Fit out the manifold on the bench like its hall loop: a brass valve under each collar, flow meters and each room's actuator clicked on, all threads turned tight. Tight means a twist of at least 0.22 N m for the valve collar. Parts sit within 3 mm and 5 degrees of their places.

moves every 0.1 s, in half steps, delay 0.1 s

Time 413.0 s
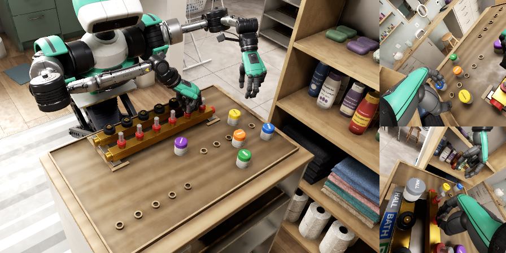C541 R511692489502600500598498518005t516537623i525554624m507559625r490540558l479540552e410653449 L562675498500600500470500595048t515484624i524422625m506422625r490460566l479461559e542657599

hold
Rt503529486m498484493r500501499l500501499
hold
hold
R500522498i498488495r499502499
R502508498e501486504
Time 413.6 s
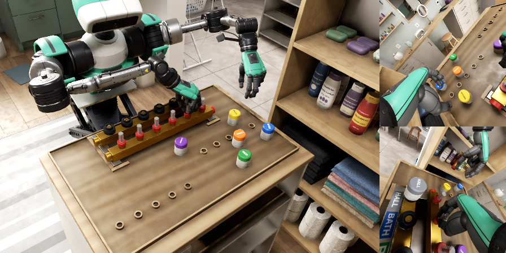C541 R511692490502600500598498518004t514538622i523554624m504559624r490542556l478541551e409654449 L562675498500600500470500595048t515484624i524422625m506422625r490460566l479461559e542657599

R502502498e501486504
R502498498
hold
hold
hold
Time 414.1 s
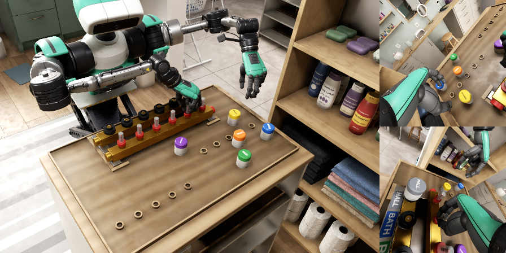C541 R511692490500600500598500518003t515538623i524553624m503559625r490543556l478541551e410653449 L562675497500600500470500595048t515484624i524422625m506422625r490460566l479461559e542657599

Rt504527488i497490496m502485493
Rt504526489i497491496m502486493
Rt502513495i499495498m501492497
Rt500500499i500499500m498499500
Rt500499500i500500499m498500500
Ri500501499m499501499
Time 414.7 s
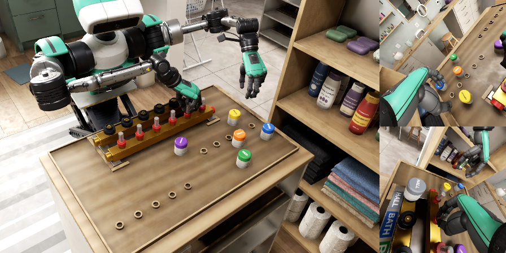C541 R511691490500600500598500518006t515536623i524554624m505560626r490543556l478541551e410652449 L562675497500600500470500595048t515484624i524422625m506422625r490460566l479461559e542657599

Rt500499499i500502499m499502499
Rt500499499i500503500m499503500
Rt500491500i501512501m500509500r500498504l500500502
Rt500484501i500520501m502513500r500499504l500499503
Rt500487501i499516501m503510500r500498507l501498506
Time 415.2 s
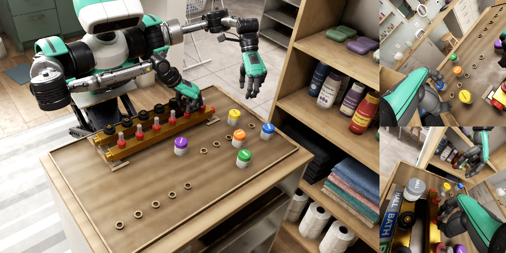C541 R511691489500600500598500518015t515532623i524560624m503564625r490543556l478541551e410652449 L562675497500600500470500595048t515484624i524422625m506422625r490460566l479461559e542657599

Rt500493501i499508501r500500504l500499503
Ri500501501r500500503
Ri500499500r500500502l500500502
Rr500500502
Rr500500502
R498486502l501500502
